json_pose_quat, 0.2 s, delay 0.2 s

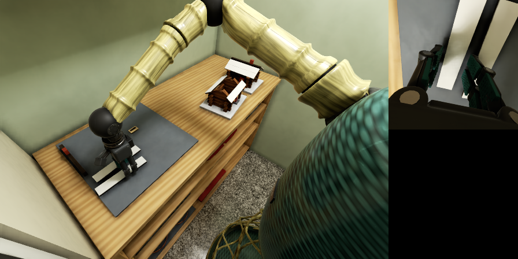R 673 68 52, 0 0 -100, 97 -24 0, 47. Base. Camera 285 261 639, 33 -61 -73, -87 -50 3
{"arm": {"position": [0.673, 0.068, 0.052], "rotation": [0.002, 0.788, 0.616, 0.000], "gripper": 0.047}, "base": [0.000, 0.000, 0.000]}

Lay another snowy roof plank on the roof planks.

{"arm": {"position": [0.673, 0.068, 0.032]}}
